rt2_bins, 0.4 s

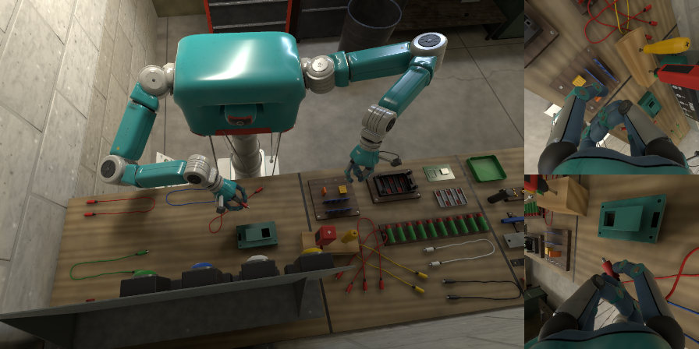R 415 -14 976, 26 57 -78, -52 -60 -61, 0, tips 0 22 80, 11 0 123, 0 -7 98, -11 0 123. L 385 361 1064, 44 -9 -89, 89 16 42, 0, tips 0 -22 80, 15 0 123, 0 8 97, -15 0 123. Base. Camera 715 26 1860, -42 4 -91, 7 100 1

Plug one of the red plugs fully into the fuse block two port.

0 145 109 127 132 133 73 255 128 128 128 128 128 128 128 128 128 128 128 128 128 128 128 128 128 128 255 128 128 128 128 128 128 128 128 128 128 128 128 128 128 128
